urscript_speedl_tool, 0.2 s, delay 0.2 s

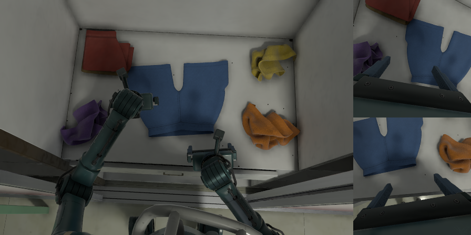R 115 1038 191, 4 87 49, 100 -7 6, 110. L -113 1017 335, 0 94 33, 100 -3 7, 110. Base. Camera 1916, 1 96 27, 100 -1 0

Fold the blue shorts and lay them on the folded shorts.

speedl(in_tool([0.000, 0.000, 0.000, 0.00, 0.00, 0.00]), a=5) # right
rq_move(0) # right
speedl(in_tool([0.000, 0.000, 0.000, 0.00, 0.00, 0.00]), a=5) # left
rq_move(0) # left
set_base([0.037, 0.004, -0.02])
